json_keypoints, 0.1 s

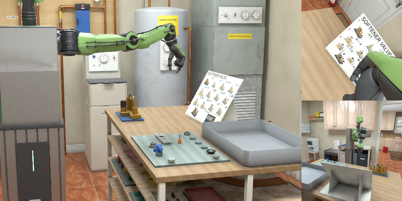R 362 -752 1117, -25 26 -93, 27 -91 -33, 20, tips 15 22 124, 15 71 125, 6 43 75, -10 40 66. Base. Camera -2017 -98 1401, 96 -21 -18, -21 -98 0
{"arm": {"points": [392.2, -783.8, 1229.3, 356.8, -734.4, 1123.9, 367.6, -770.5, 1110.9], "thumb": [14.7, 22.2, 124.0], "index": [15.1, 70.6, 125.0], "middle": [6.3, 43.4, 74.5], "ring": [-9.9, 40.2, 65.8]}, "base": [0.0, 0.0, 0.000]}

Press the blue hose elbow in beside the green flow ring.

{"arm": {"points": [342.0, -805.9, 1244.5, 308.9, -752.7, 1140.2, 320.4, -788.2, 1126.0], "thumb": [14.6, 22.0, 124.0], "index": [14.9, 70.8, 125.0], "middle": [6.3, 43.5, 74.6], "ring": [-9.9, 40.3, 65.8]}}
